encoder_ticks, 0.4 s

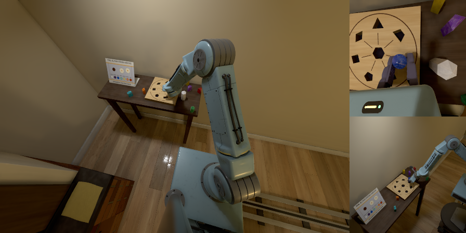R joints -28 48 15 106 -123 36 -56, 578 330 69, 65 9 -75, 14 -99 0, 25. Torso joints 509. Camera 5 200 699, 48 11 -87, 23 -97 0
1729,2598,2217,3258,646,2457,1415,25,509

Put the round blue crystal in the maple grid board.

1728,2609,2219,3259,626,2466,1431,16,509
